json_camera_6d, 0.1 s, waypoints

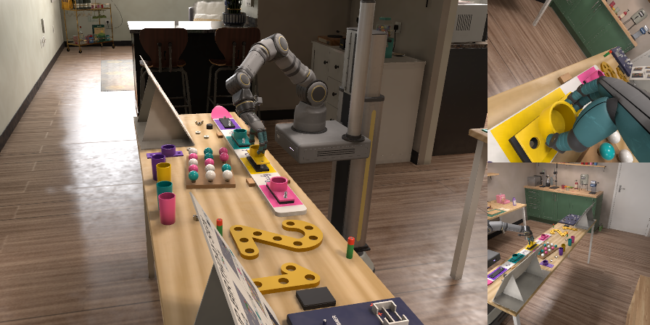R 43 -47 1559, 0 93 36, 49 32 -81, 42, tips 13 11 105, 18 66 106, 3 65 105. Base. Camera 589, 2 -93 -36
{"arm": {"position": [0.043, -0.047, 1.559], "rotation": [0.873, -0.173, 0.456, 0.488, 0.319, -0.812], "gripper": 0.042, "thumb": [0.013, 0.011, 0.105], "index": [0.018, 0.066, 0.106], "middle": [0.003, 0.065, 0.105]}, "base": [0.000, 0.000, 0.000]}

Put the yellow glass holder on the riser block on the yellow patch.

{"arm": {"position": [0.043, -0.040, 1.561], "rotation": [0.873, -0.172, 0.456, 0.487, 0.319, -0.813], "gripper": 0.028, "thumb": [0.014, 0.026, 0.103], "index": [0.018, 0.057, 0.104], "middle": [0.003, 0.060, 0.104]}, "base": [0.000, 0.001, 0.000]}
